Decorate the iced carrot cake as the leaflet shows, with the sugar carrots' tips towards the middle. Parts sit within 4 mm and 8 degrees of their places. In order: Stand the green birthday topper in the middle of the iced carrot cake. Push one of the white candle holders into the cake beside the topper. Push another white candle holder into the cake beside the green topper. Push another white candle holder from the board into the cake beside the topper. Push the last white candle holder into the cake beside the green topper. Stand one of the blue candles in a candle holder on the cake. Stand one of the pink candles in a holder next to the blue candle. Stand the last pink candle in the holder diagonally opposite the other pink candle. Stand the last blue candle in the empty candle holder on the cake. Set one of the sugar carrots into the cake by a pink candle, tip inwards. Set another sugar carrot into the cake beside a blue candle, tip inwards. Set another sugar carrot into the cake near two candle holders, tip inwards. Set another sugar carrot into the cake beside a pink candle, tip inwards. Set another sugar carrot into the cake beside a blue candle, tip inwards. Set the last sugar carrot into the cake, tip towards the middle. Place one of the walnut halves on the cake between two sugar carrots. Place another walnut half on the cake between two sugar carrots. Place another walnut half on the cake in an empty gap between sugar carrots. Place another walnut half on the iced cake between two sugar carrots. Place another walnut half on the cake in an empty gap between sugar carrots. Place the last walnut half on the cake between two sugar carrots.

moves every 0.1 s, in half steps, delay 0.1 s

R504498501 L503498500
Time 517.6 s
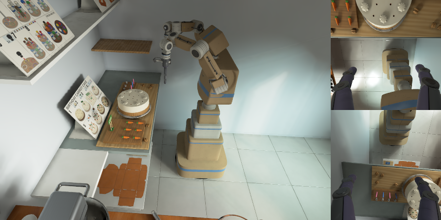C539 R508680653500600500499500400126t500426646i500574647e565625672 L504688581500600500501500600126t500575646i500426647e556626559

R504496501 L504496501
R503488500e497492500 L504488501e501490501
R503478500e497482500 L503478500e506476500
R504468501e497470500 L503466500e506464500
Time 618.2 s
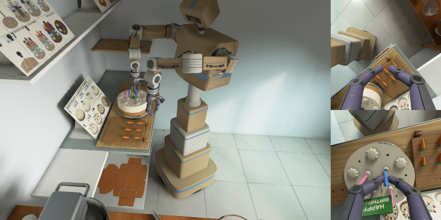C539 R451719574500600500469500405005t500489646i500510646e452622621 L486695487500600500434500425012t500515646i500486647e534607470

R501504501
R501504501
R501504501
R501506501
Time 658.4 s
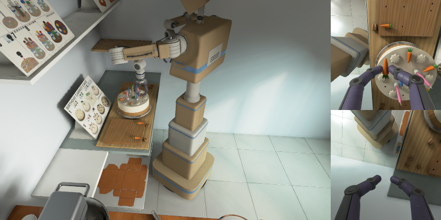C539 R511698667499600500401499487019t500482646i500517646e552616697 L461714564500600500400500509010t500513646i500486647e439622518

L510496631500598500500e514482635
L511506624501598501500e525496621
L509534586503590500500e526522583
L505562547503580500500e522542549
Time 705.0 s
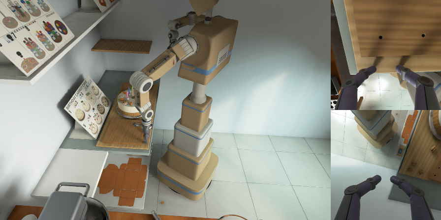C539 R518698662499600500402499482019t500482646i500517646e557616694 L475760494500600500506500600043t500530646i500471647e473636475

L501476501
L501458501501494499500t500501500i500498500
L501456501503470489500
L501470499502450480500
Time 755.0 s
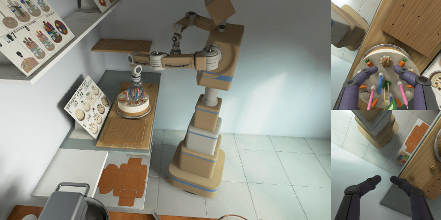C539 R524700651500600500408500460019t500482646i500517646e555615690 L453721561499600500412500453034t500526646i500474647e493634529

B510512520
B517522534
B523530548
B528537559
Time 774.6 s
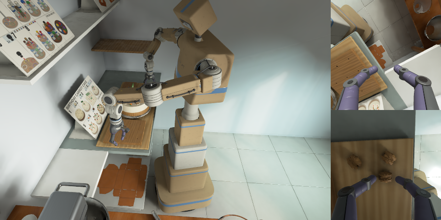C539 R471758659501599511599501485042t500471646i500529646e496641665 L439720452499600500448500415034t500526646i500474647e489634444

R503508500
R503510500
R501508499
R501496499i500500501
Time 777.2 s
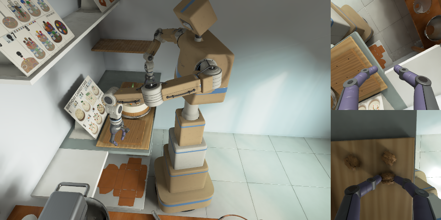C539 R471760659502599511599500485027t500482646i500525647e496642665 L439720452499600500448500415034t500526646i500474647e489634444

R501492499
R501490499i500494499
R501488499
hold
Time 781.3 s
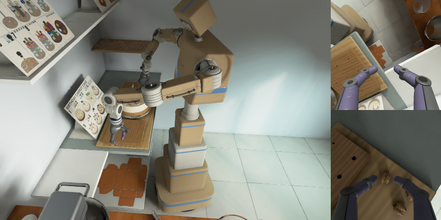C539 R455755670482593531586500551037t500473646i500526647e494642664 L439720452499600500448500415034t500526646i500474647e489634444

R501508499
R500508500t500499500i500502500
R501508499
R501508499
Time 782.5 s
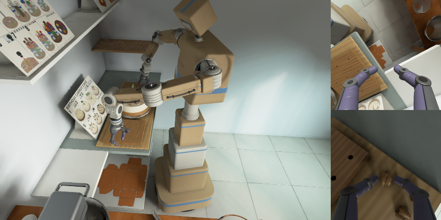C539 R454760670482593531586500551034t500475646i500525646e492645661 L439721452499600500448500415034t500526646i500474647e489634444

hold
hold
Rt500505500i500496500
R504496498
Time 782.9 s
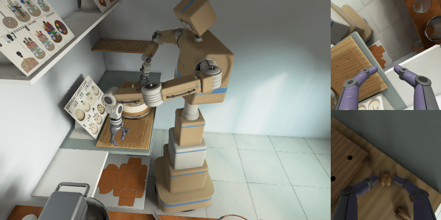C539 R454760670482593531586500551034t500475646i500525646e492645661 L439720452499600500448500415034t500526646i500474647e489634444

Ri500496500
Rt500505500i500496500
Rt500505500i500496500
Rt500505500i500496500
Rt500502499i500498499
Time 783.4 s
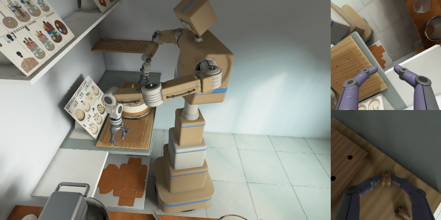C539 R454760670482593531586500551022t500481647i500520647e492645661 L439720452499600500448500415034t500526646i500474647e489634444

Rt500503498i500495498
hold
Rt500504499i500495499
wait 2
R501496482489500495500t500504499
R499496466477500486500
R498496456470500482500
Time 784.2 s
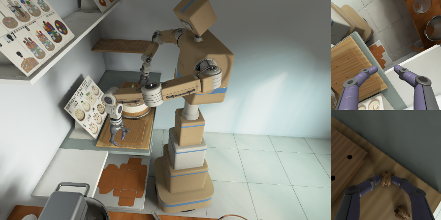C539 R454760669483594529586500551021t500482646i500519646e492645661 L439720452499600500448500415034t500526646i500474647e489634444

R499496455468500481500
R500498456470500482500
R501498462473500485500t500502499i500496499
R501498476484500490500t500501500i500499500
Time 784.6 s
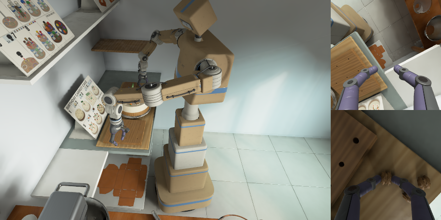C539 R454760660495600508586500551021t500482646i500519646e490644660 L439720452499600500448500415034t500526646i500474647e489634444

R501500490t500499500i500501500
R503500497499500499500t500497500i500503500
Rt500497500i500503500
hold
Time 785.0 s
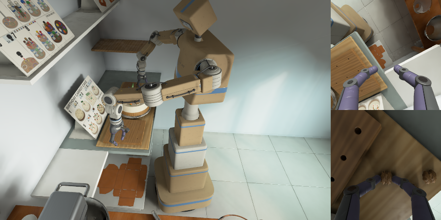C539 R454760657500600500586500551024t500480646i500521646e488645658 L439720452499600500448500415034t500526646i500474647e489634444

Rt500504500i500496500
hold
hold
Rt500501499i500498499
Rt500503499i500495499
hold
Rt500504499i500495499
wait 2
R501478496t500503499
R498454487i500496499
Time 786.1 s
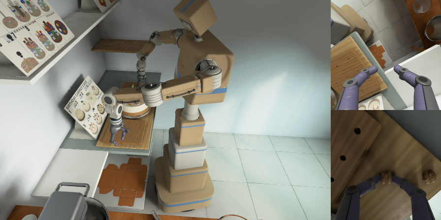C539 R454760657500600500586500551023t500481646i500520647e488645658 L439720452499600500448500415034t500526646i500474647e489634444

R488430464t500502499i500497499
R480420434500502500500
R471410414
R468406409500502500500t500502500
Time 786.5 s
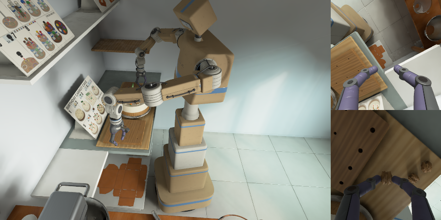C539 R450746648499600500587501550023t500481646i500520647e488636661 L439720452499600500448500415034t500526646i500474647e489634444

R465406403500504500500
R464414399
R459434389e436474434
R458454379500502497500
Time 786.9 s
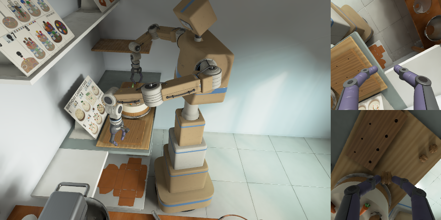C539 R442728628499600500588501548023t500481646i500520646e479630653 L439720452499600500448500415034t500526646i500474647e489634444

R459476381
R465494395501502499500
R476510427
R489522462
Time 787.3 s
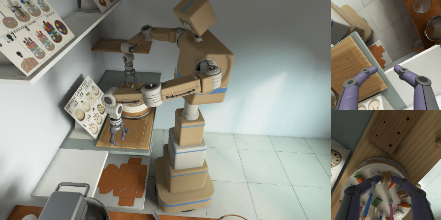C539 R434725607500600500588500547023t500481646i500520646e470630639 L439721452499600500448500415034t500526646i500474647e489634444

R498518487
hold
hold
hold
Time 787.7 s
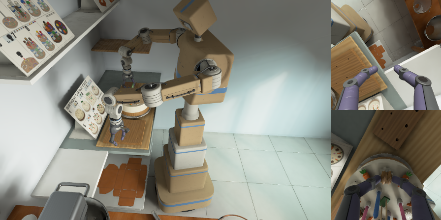C539 R432728603500600500588500547023t500481646i500520646e467633634 L439720452499600500448500415034t500526646i500474647e489634444

hold
R503502500499502501500
R503506500499504501500
R503508500
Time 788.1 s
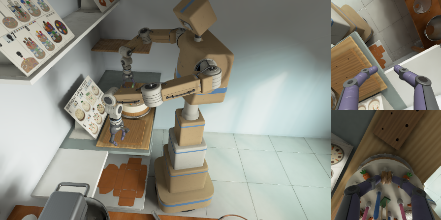C539 R432729603500600500589501546023t500481646i500520646e468633634 L439721452499600500448500415034t500526646i500474647e489634444

R503508500501502501500
R503506500t500501500i500499500
R503502500500502500500t500499500i500501500
Rt500498500i500503500
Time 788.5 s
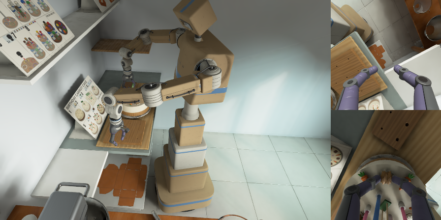C539 R432731603499600500589501545023t500481646i500520647e468634634 L439721452499600500448500415034t500526646i500474647e489634444

Rt500495500i500504500
Rt500495500i500505500
Rt500495500i500502500
Rt500498500
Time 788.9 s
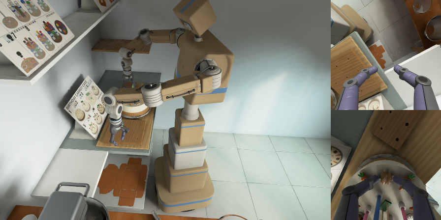C539 R432731603499600500590500545033t500476647i500525647e468634634 L439721452499600500448500415034t500526646i500474647e489634444

hold
hold
R503476500
R506456503t500497500i500503500
R517444522506498503500
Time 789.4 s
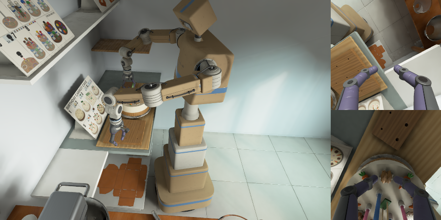C539 R432728603499600500590501545034t500474647i500525647e468634634 L439721452499600500448500415034t500526646i500474647e489634444

R535450547510494504500
R553466578511494505500i500501500
R566488599511494505500
R573502611514494505500
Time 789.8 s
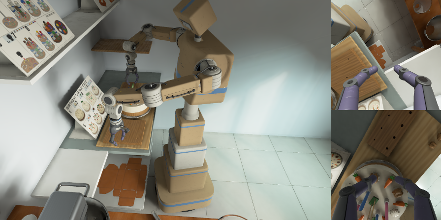C539 R441720618495600507588501548040t500471647i500528647e476628649 L439721452499600500448500415034t500526646i500474647e489634444

R572512610514492505500
R570532606513492507500
R569550602514494508500
R564564595514494508500
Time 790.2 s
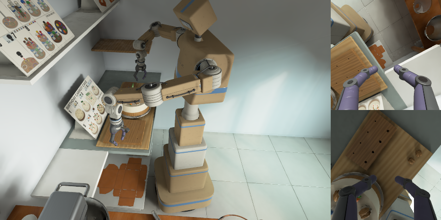C539 R454725637490598515585500552040t500471647i500528647e487629661 L439720452499600500448500415034t500526646i500474647e489634444

R563570590514494508500
R563574590513494510500
R563574590512492511500
R557570585510492510500
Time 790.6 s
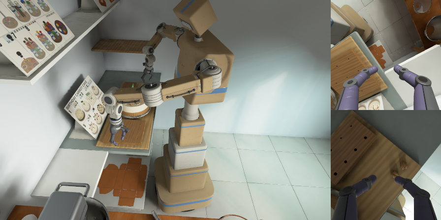C539 R466740657484596524583500556040t500471647i500528647e500633669 L439720452499600500448500415034t500526646i500474647e489634444

R548562574509494508500
R531550546506496506500
R516540521503498506500
R503522503
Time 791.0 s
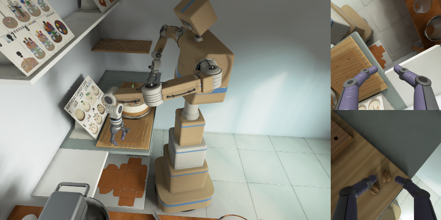C539 R475753670480594529581499559040t500471647i500528647e507636672 L439720452499600500448500415034t500526646i500474647e489634444

R503506500
hold
hold
R503498497t500502500i500499500
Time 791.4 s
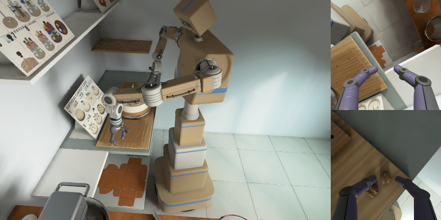C539 R475755670479593529581500559040t500471647i500528647e506638671 L439720452499600500448500415034t500526646i500474647e489634444

R503502497t500505499i500494499
R503506497t500502500i500499500
R503508500i500499500
R503508500t500499500
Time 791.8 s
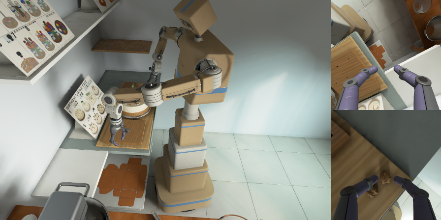C539 R475757670479593529581500559034t500474646i500525646e505639671 L439720452499600500448500415034t500526646i500474647e489634444

R501508499500500500500
R503508497
R503508497
R503510500
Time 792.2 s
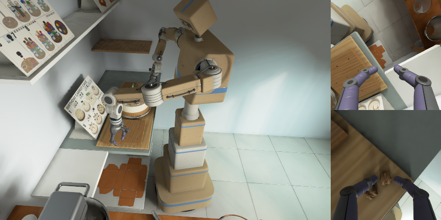C539 R475759670479593529581500559035t500474646i500525646e504640670 L439720452499600500448500415034t500526646i500474647e489634444

R501508499
R501496499
hold
hold
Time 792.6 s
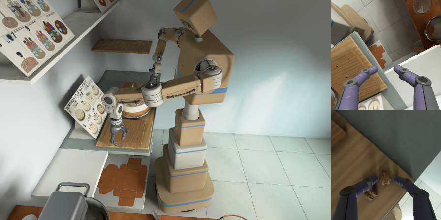C539 R475760670479593529581500559036t500474646i500525646e504641669 L439721452499600500448500415034t500526646i500474647e489634445

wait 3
Rt500502500i500498500
Rt500505500i500495500
Rt500505500
Rt500505500i500495500
